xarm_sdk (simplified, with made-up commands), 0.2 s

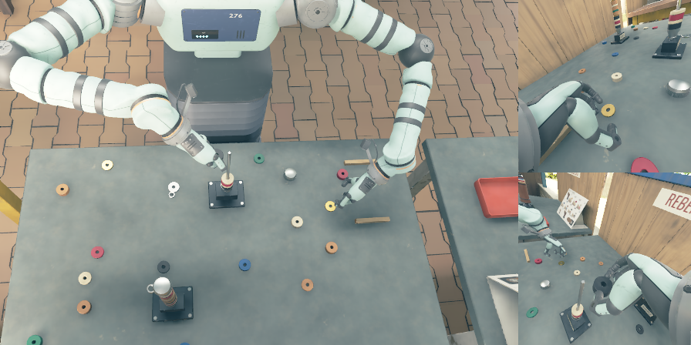R 449 -24 271, -24 40 -88, 86 50 0, 17, tips 14 19 91, 14 58 92, 5 38 53. L 459 320 37, -23 -41 -88, -87 50 0, 28, tips 13 -11 90, 13 -68 91, 5 -36 62. Base. Camera 899 -54 1142, -42 13 -90, 9 99 10
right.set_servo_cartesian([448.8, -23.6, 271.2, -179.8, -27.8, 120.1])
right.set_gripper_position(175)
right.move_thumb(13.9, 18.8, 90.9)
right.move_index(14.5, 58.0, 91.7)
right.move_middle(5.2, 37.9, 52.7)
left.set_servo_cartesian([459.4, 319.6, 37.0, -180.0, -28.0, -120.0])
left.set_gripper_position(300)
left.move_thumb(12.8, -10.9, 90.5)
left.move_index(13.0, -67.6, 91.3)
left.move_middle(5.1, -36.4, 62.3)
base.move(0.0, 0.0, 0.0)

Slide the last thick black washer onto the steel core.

right.set_servo_cartesian([447.4, -13.7, 269.7, -180.0, -27.9, 120.4])
right.set_gripper_position(13)
right.move_thumb(14.0, 24.7, 88.1)
right.move_index(15.7, 50.0, 88.6)
right.move_middle(5.2, 38.0, 52.6)
left.set_servo_cartesian([459.4, 319.4, 37.1, -180.0, -28.0, -120.0])
left.set_gripper_position(307)
left.move_thumb(12.7, -10.5, 90.1)
left.move_index(13.0, -67.6, 91.2)
left.move_middle(5.1, -36.5, 61.7)
base.move(0.1, -0.1, 0.0)
